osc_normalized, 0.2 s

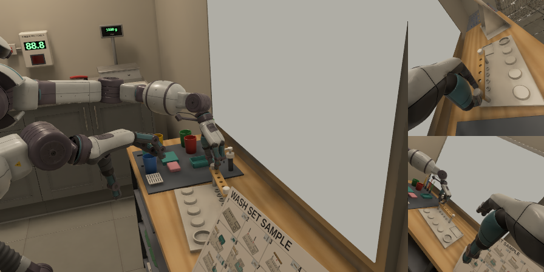R 568 -373 349, 39 25 -88, 75 46 47, 119, tips 21 -14 152, 30 130 154, 6 130 155. L 847 107 115, 2 -1 -100, -41 91 -1, 11, tips 21 -36 153, 24 -79 154, 9 -55 87. Base. Camera 613 -1239 762, 14 92 -36, 98 -17 -5

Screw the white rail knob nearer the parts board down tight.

[0.000, 0.000, 0.000, 0.000, 0.000, 0.000, -1.00, 0.000, 0.000, 0.000, 0.000, 0.000, 0.000, 0.000, 0.000, 0.000, 0.000, 0.000, 0.000, 0.000, 0.000, 0.000, 1.00, -0.009, -0.058, -0.014, 0.006, 0.060, -0.014, 0.000, 0.000, 0.000, 0.000, 0.000, 0.000]
